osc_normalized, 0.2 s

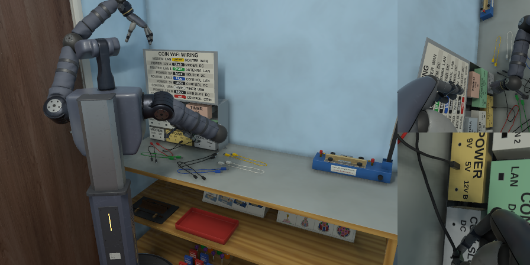R 514 -366 857, 3 -67 -74, 99 14 -9, 1, tips 16 35 124, 16 57 126, 7 45 63, -10 41 57, -22 41 52. L 423 -93 1450, 15 16 -97, -13 98 15, 96, tips 15 12 123, 21 -106 124, 4 -106 125, -13 -107 122, -28 -104 102. Base. Camera -1350 -373 1599, 94 -1 -35, -2 -100 -3

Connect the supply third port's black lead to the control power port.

[0.027, 0.069, 0.091, 0.019, 0.013, 0.241, 1.00, -0.007, 0.012, -0.006, -0.001, -0.012, 0.000, 0.000, 0.000, 0.000, 0.000, 0.000, 0.000, 0.000, 0.000, 0.000, 0.000, 0.000, 0.000, 0.000, 0.000, 0.000, -1.00, 0.000, 0.000, 0.000, 0.000, 0.000, 0.000, 0.000, 0.000, 0.000, 0.000, 0.000, 0.000, 0.000, 0.000, 0.000, 0.000, 0.000, 0.000]
